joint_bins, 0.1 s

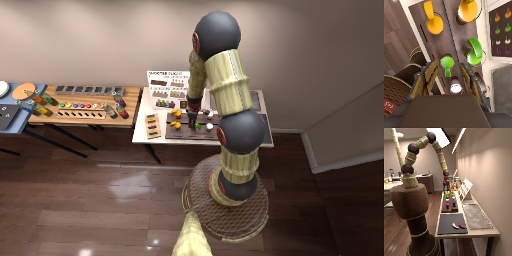R joints 3 27 23 116 0 14 -55, 477 -23 140, 0 0 -100, 78 -62 0, 65. Torso joints 429. Camera 38 169 1039, 40 -16 -90, -37 -93 0

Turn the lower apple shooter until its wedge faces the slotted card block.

128 128 128 128 128 128 128 125 128
